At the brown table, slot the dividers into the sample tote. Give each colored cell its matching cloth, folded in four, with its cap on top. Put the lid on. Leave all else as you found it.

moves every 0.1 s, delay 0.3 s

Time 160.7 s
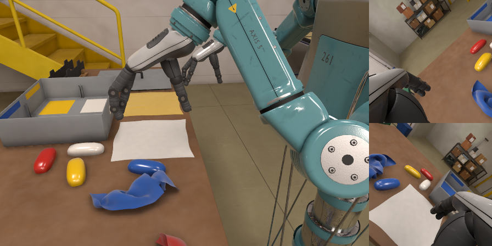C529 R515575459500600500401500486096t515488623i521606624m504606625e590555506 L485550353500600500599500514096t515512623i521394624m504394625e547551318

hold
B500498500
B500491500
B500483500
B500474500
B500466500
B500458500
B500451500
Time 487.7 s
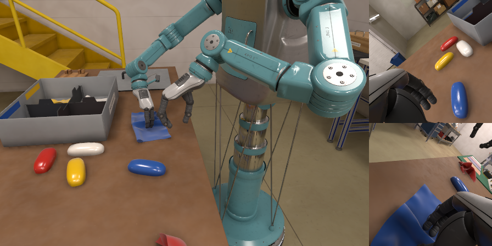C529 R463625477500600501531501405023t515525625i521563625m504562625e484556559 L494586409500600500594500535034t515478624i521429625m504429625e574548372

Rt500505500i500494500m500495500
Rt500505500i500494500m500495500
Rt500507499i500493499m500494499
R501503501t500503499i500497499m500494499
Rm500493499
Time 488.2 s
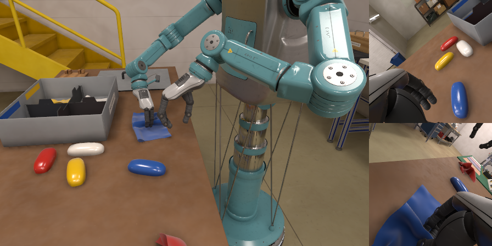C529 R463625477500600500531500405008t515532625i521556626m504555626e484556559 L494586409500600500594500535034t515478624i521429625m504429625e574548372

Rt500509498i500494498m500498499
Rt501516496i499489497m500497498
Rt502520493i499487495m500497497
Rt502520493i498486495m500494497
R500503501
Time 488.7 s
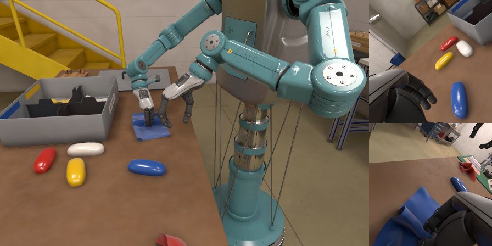C529 R464625477500600500531500405002t515533625i521553626m504549626e484556559 L494586409500600500594500535034t515478624i521429625m504429625e574548372

Rt503520493
Ri500487494
Rt504521492
R500502501
R500501501
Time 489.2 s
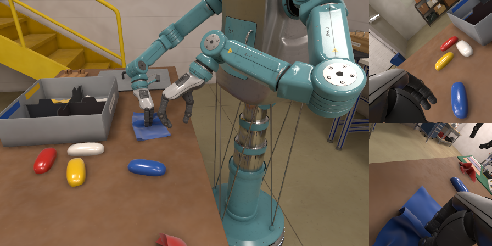C529 R464625477500600500531500405000t514535625i519550625m503551626e484556559 L494586409500600500594500535034t515478624i521429625m504429625e574548372

R500500501
R500498501
R500496500
R500494500
R500493500
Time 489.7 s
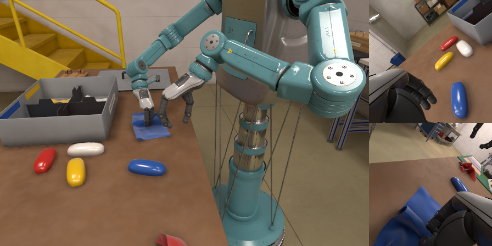C529 R464625477500600501531501405000t514536624i519551625m503551626e484556559 L494586409500600500594500535034t515478624i521429625m504429625e574548372

R500492500
R500490500
R500489500
R500488500
R500488500
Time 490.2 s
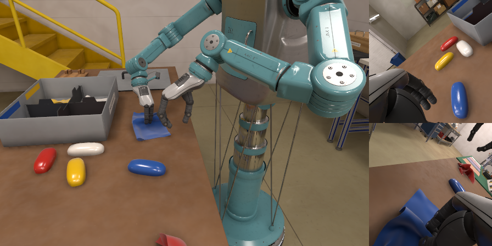C529 R464622477500600501531501405000t514536624i519551625m503551626e484555560 L494586409500600500594500535034t515478624i521429625m504429625e574548372

R500488500
R500490500
R500492500
R500495500
R500497500
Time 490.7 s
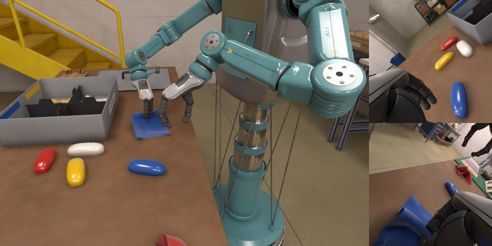C529 R464615477500600501531501405000t514536624i519551625m503551626e482553562 L494586409500600500594500535034t515478624i521429625m504429625e574548372

hold
hold
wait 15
R500496500
R500491500
R499485500500501500500
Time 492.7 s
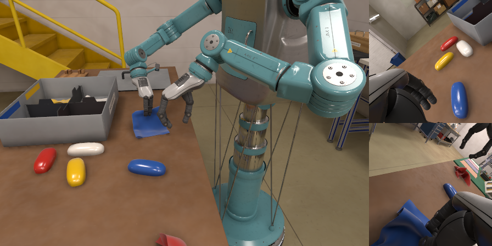C529 R464613477500600501531501405000t514536624i519551625m503551626e482552562 L494586409500600500594500535034t515478624i521429625m504429625e574548372

R499481500
R499476500499502500500
R499472500499502500500
R499466500500503500500
R498464500500504500500
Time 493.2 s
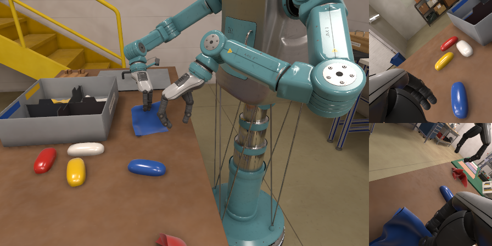C529 R463607477500600501530501405000t514536624i519551625m503551626e481550564 L494586409500600500594500535034t515478624i521429625m504429625e574548372

R494466499499507500500e493484507
R490469500498509500500
R487472500498512499500
R486474500497513499500
R485475500497513500500
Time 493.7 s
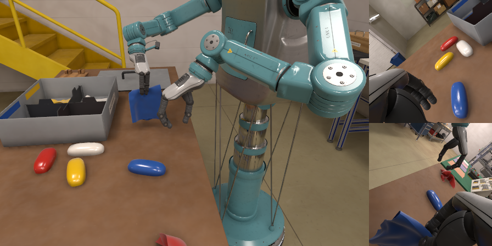C529 R462589477499600499521499402000t514536624i519551625m503551626e478543567 L494586409500600500594500535034t515478624i521429625m504429625e574548372

R484475500497513500500
R485475500498514500500
R485475500498514500500
R485477500497514500500t504521493
R484481500497514500500
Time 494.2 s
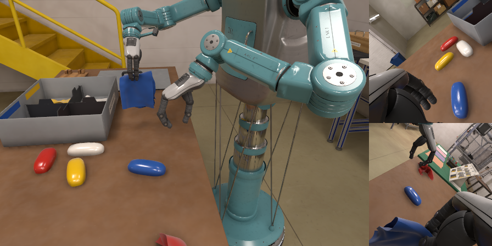C529 R454576477499600494498494400000t513536624i519551625m503551626e476538570 L494586409500600500594500535034t515478624i521429625m504429625e574548372

R483486499498513501500
R483491499499513501500
R483495499499514500500
R482496500498514500500
R481496500498514501500
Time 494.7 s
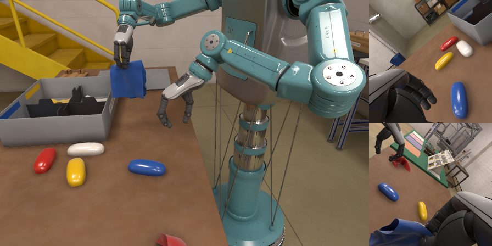C529 R445566477497600491474490404000t513537625i519551625m503551626e475534571 L494586409500600500594500535034t515478624i521429625m504429625e574548372

R482496500499514501500
R482496499499514501500
R482497499499514501500
R481497499499514501500
R480497499499514501500
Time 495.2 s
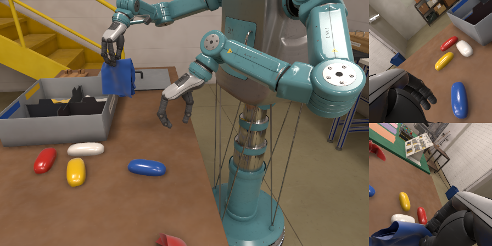C529 R436563477494599490450488414000t513537625i519551625m503551626e475534569 L494586409500600500594500535034t515478624i521429625m504429625e574548372

R478498499499514501500
R476499499500513501500e497497489
R474500499500514500500e496495486
R474500498500514500500
R476500498500512501500
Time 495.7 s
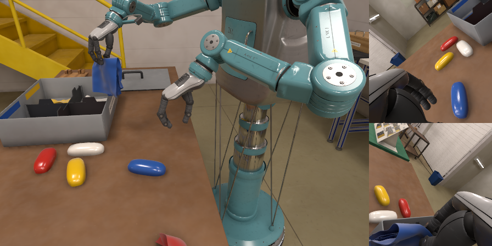C529 R425562476490599490430486430000t513537625i519551625m503551626e473534565 L494586409500600500594500535034t515478624i521429625m504429625e574548372

R479500499500511501500
R482500499500509500500
R485500499500508500500
R489500499500506501500
R492500500500504501500
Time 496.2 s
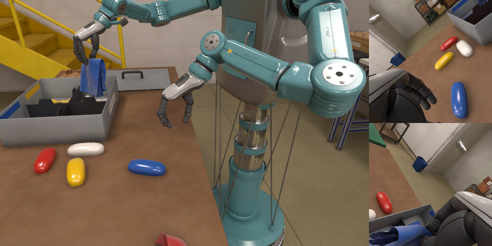C529 R412562476488599492417486447000t513537625i519551625m503551626e472532557 L494586409500600500594500535034t515478624i521429625m504429625e574548372

hold
hold
hold
hold
hold
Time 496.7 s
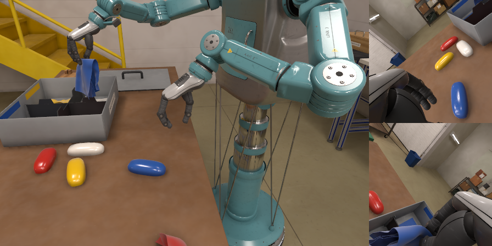C529 R408562476487599493413486453000t513537625i519551625m503551626e471531553 L494586409500600500594500535034t515478624i521429625m504429625e574548372

R500500501 B500500501
R499500502500501500500 B500500502
R499500504 B500500503
R500500505500501500500 B500500504
R500500506500501500500 B500499505
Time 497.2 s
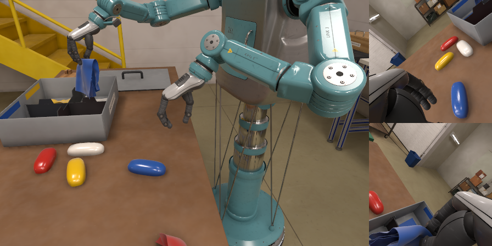C529 R408562475487599493413486453000t513537625i519551625m503551626e471531553 L494586409500600500594500535034t515478624i521429625m504429625e574548372

R500500507500501500500 B500499506
R499500509500502500500 B501499508
R499500510 B501499509
R499500510500502500500 B500499509
R499500512500502499500 B500500510
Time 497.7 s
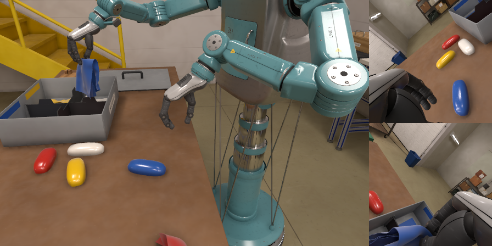C529 R408562476487599493413485453000t513537625i519551625m503551626e470531554 L495586407500600500593500537034t515478624i521429625m504429625e576548372

R500499514500503500500 B501499512
R499499514500503500500 B501499513
R498500515500503500500 B500499513
R499500517500503500500 B500499514
R500500518500503500500 B501499515
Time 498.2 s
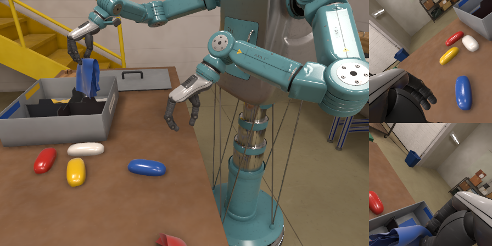C529 R408562475487599493413485453000t513537625i519551625m503551626e468532555 L499586404500600500591500541034t515478624i521429625m504429625e580548372

R499500518500503499500 B501498516
R498501519500504499500e501497516 B501498517
R499500520500504500500 B501498518
R499499522501504500500 B501499519
R499500522501504500500 B501499520
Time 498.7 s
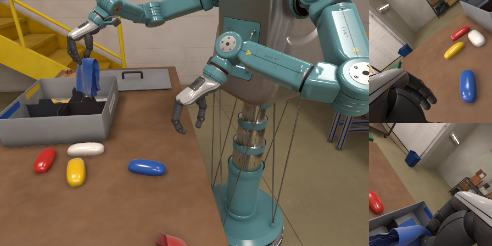C529 R408562475488599493413486453000t513537625i519551625m503551626e465532556 L503586401500600500589500546034t515478624i521429625m504429625e587548373

R499501522500504500500 B501498520
R499500523500504500500 B501498520
R498499525500505500500 B501498521
R499500525500505500500 B501498522
R499501525500505500500 B501498522
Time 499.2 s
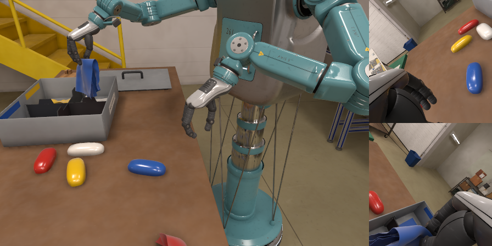C529 R408562475488599493413486453000t513537625i519551625m503551626e461532558 L510586396500600500585500552034t515478624i521429625m504429625e595549375

R498500526500505500500 B501498523
R498500527500505499500 B501498523
R499500527500505499500 B501498524
R499500527500505500500 B501498524
R499500527500505500500 B501498524
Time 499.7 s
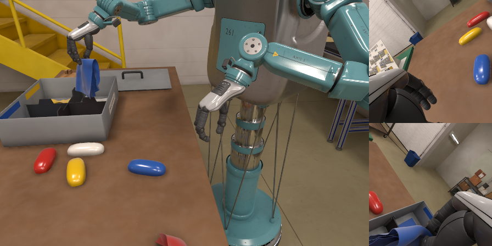C529 R408562475487599493413486454000t513537625i519551625m503551626e457531559 L517586392500600500581500559034t515478624i521429625m504429625e604549378

R498500528500505500500 B501498524
R498500528501505500500 B501498525
R499500528501505500500 B501498525
R499500528500505500500 B501498525
R498500529500505500500 B501498525
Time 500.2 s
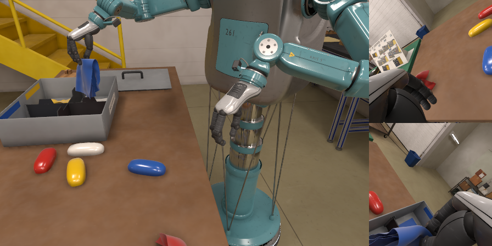C529 R408562475487599493413486453000t513537625i519551625m503551626e453528561 L526586388500600500575500566034t515478624i521429625m504429625e613549382

R498500529500505500500 B501498525
R499500528500505499500 B501498524
R499500528500505499500 B501498524
R498500528500506500500 B501498525
R499500528500506500500 B501498525
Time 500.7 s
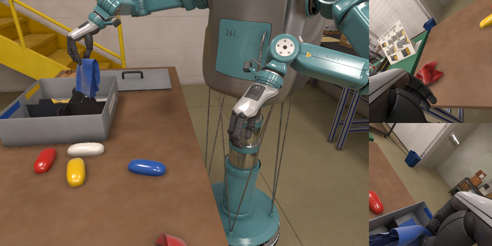C529 R408562475487599493413486453000t513537625i519551625m503551626e450523562 L536586385500600500568500573034t515478624i521429625m504429625e623549387

R499500527500505500500 B501498524
R498500527501505500500 B501498523
R498500527501505500500 B501498523
R498500526500505500500 B501498523
R499500525500504500500 B501498523
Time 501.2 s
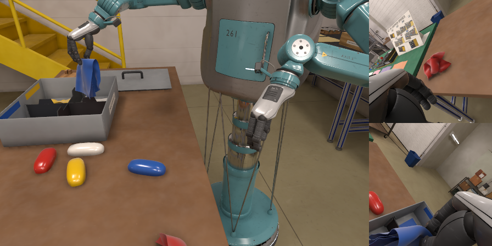C529 R408562475487599493413486453000t513537625i519551625m503551626e447516563 L546586383500600500561500579034t515478624i521429625m504429625e632549393

R499500525500504500500 B501498522
R499500525500505500500 B501498521
R499500524500505499500 B501498521
R499500523500504499500 B501498520
R499500522500504500500 B501498519
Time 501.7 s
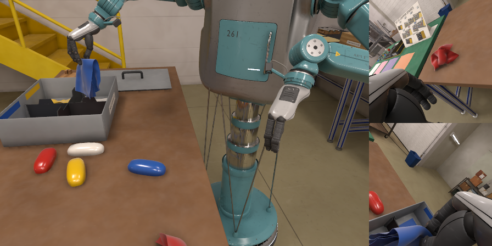C529 R408562475487599493413485453000t513537625i519551625m503551626e446506562 L555586381500600500554500584034t515478624i521429625m504429625e640549399

R498500521500504500500 B501498519
R498500521500504500500 B501499518
R499500519500503500500 B501499517
R500500518500503500500 B501499516
R499499518500503500500e509494509 B501498516
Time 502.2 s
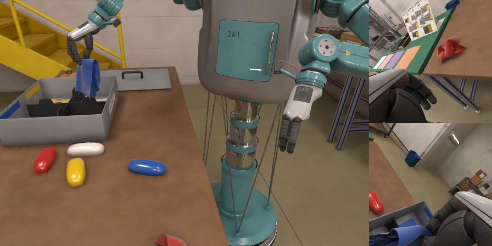C529 R408562475488599493413486453000t513537625i519551625m503551626e445497560 L562586381500600500547500588034t515478624i521429625m504429625e646549405

R498500517500503500500e509494510 B501498515
R499500516500503500500 B500499514
R499501515501503500500 B500499513
R500499513500503500500 B501499512
R499500512500502500500 B501499511
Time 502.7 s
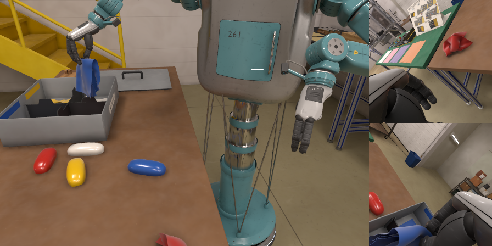C529 R408562475488599493413486453000t513537625i519551625m503551626e446491558 L568586381500600500542500591034t515478624i521429625m504429625e651548410

R499500511500502500500 B500499509
R499500510500502500500 B500499508
R500500509500502500500 B500500508
R499500507 B500500507
R500500506500501500500 B501499506
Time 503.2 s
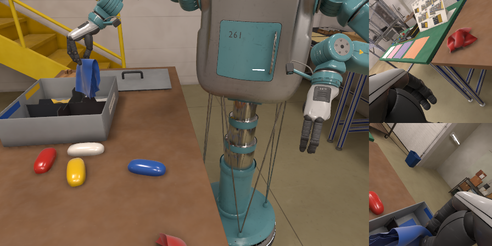C529 R408562475487599493413486453000t513537625i519551625m503551626e447488556 L573586381500600500538500592034t515478624i521429625m504429625e654548414

R500500505 B501499504
R499500504500501500500 B500500503
B500500502
R501499502
R500500501
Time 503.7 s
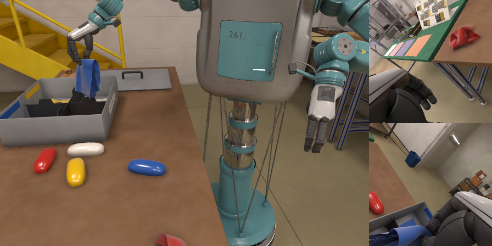C529 R408562475487599493413486453000t513537625i519551625m503551626e447486555 L575586381500600500536500593034t515478624i521429625m504429625e656548416

hold
hold
hold
hold
hold
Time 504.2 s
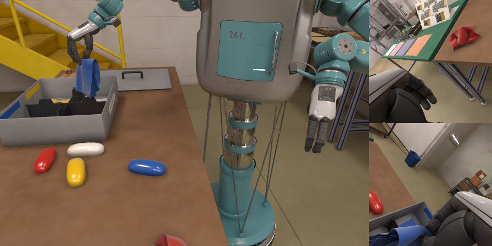C529 R408562475487599493413485453000t513537625i519551625m503551626e447486555 L575586381500600500536500593034t515478624i521429625m504429625e656549417

hold
hold
hold
hold
hold
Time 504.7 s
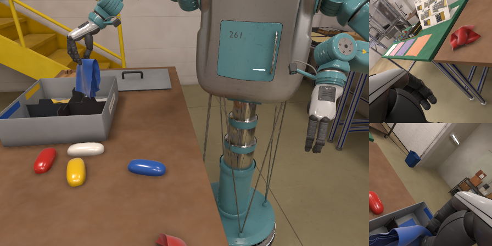C529 R408562475487599493413485453000t513537625i519551625m503551626e447486555 L575586381500600500536500593034t515478624i521429625m504429625e656549417

hold
R496500500500501500500
R492500499500502500500
R487500498500504499500
R482501498500506499500
R477501497501507499500
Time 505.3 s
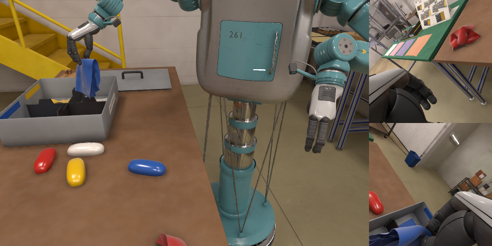C529 R408562475487599493413485453000t513537625i519551625m503551626e447486555 L576586381500600500536500593034t515478624i521429625m504429625e656549417

R474501496501507499500
R469501496501509499500
R465501496500510499500
R462501496500511499500
R462502495501511499500
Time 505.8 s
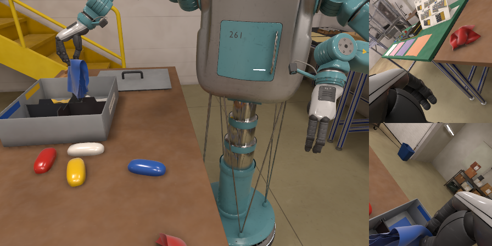C529 R398562474489599495408488462000t513536625i519551625m503551626e443489551 L575586381500600500536500593034t515478624i521429625m504429625e656549417

R463502495501511499500
R463503495500511499500
R463505495500510499500
R464508495500509498500
R466511494500509498500
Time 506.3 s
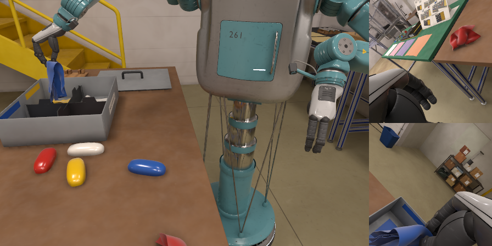C529 R379563472491600498402491480000t513536625i519551625m503551626e436498542 L575586381500600500536500593034t515478624i521429625m504429625e656549417

R470514495501508499500
R479521497501506499500
R488527498500503499500
R495529500500501499500
R499528500500500498500
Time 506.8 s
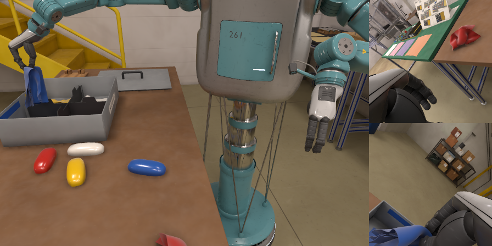C529 R361568470495600500400495497000t513537625i519551625m503551626e430512530 L575586381500600500536500593034t515478624i521429625m504429625e656549417

R501524500
R501520500500500499500
R501515500
R501510500
R501505500
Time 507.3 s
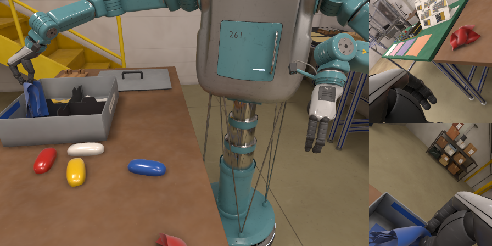C529 R358582469499600500400499500000t513537625i519551625m503551626e430519524 L575586381500600500536500593034t515478624i521429625m504429625e656549417

R500502500
R500500500500500499500
R500500500
hold
hold
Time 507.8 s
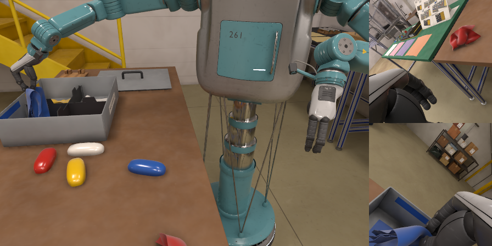C529 R358587469499600500400499500000t513537625i519551625m503551626e430520523 L575586381500600500536500593034t515478624i521429625m504429625e656548417

hold
hold
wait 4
R503501500
R506501501
R509502502
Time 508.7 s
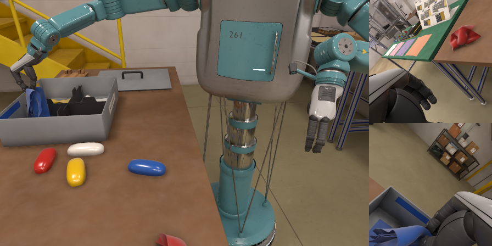C529 R358587469500600500400500500000t513537625i519551625m503551626e430520523 L575586381500600500536500593034t515478624i521429625m504429625e656549417

R511503502
R515504502
R518505502
R519505503500501500500
R519505503
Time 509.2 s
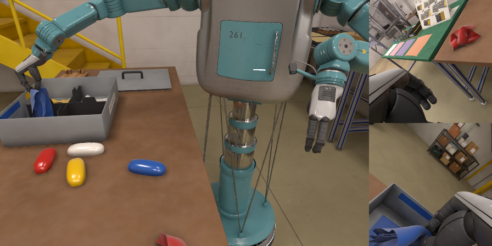C529 R363588470500600500400500500000t513537625i519551625m503551626e430519526 L575586381500600500536500593034t515478624i521429625m504429625e656549417

R518506503
R517508503
R513512502
R508514501
R501515500500500500500
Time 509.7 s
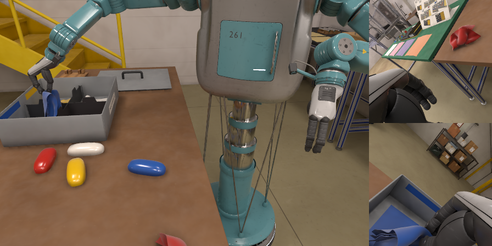C529 R372591471499600500400499501000t513537625i519551625m503551626e430515530 L575586381500600500536500593034t515478624i521429625m504429625e656549417

R494515499500500501500
R489514498500500502500
R486512498500500503500
R484511497500500503500
R484511497500500503500
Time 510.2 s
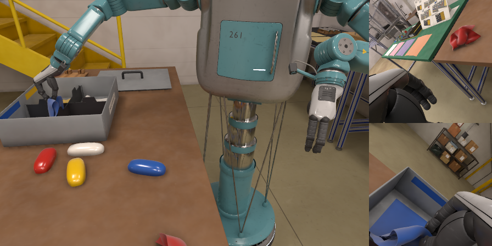C529 R373598471499600500400499501000t513537625i519551625m503551626e430517529 L575586381500600500536500593034t515478624i521429625m504429625e656549417

R484512498500500503500
R485512498500500503500
R485512498500500503500
R485513497
R485513497500499503500
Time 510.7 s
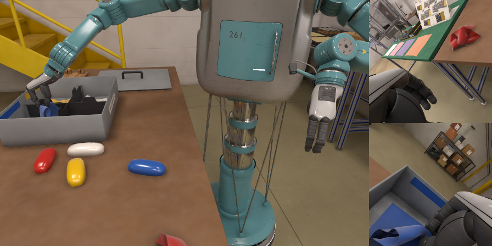C529 R365605470494600500400494500000t513537625i519551625m503551626e430524524 L575586381500600500536500593034t515478624i521429625m504429625e656549417

R486513498500499503500
R486513498500499503500
R486513498500499503500
R487511498
R489509498499500502500
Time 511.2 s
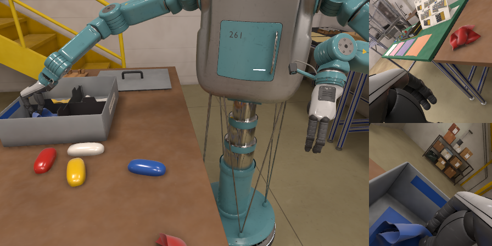C529 R357611469490599500401490499000t513537625i519551625m503551626e432532518 L575586381500600500536500593034t515478624i521429625m504429625e656549417

R492507499
R495505499500500502500
R497503500
R499501500
hold
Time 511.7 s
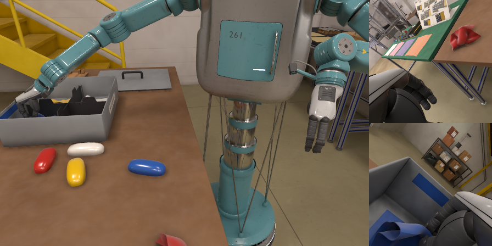C529 R351616468487599499401487499000t513537625i519551625m503551626e434539509 L575586381500600500536500593034t515478624i521429625m504429625e656549417

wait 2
R500500500500501500500
R500501500500503500500
R500501500500504500500
R499501500500505500500
R499501500500506500500
